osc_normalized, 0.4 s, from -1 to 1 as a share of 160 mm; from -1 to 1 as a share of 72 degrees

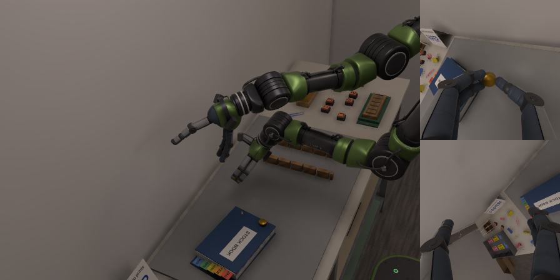R 647 467 432, 50 41 -76, -51 -57 -64, 126, tips 0 -75 145, 12 74 147, -12 74 146. L 673 235 116, 43 56 -70, 31 -83 -47, 15, tips 0 17 144, 12 -16 146, -12 -15 146. Base. Camera 97 1275 1243, 42 -65 -63, -88 -47 -10

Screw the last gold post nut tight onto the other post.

[0.028, -0.011, 0.027, 0.006, 0.000, -0.007, -1.00, 0.000, 0.000, 0.000, 0.000, 0.000, 0.000, 0.000, 0.000, 0.000, -0.122, 0.236, -0.065, -0.227, 0.002, 0.354, 0.99, 0.000, 0.000, 0.000, 0.000, 0.000, 0.000, 0.000, 0.000, 0.000, 0.000, 0.000, 0.000]
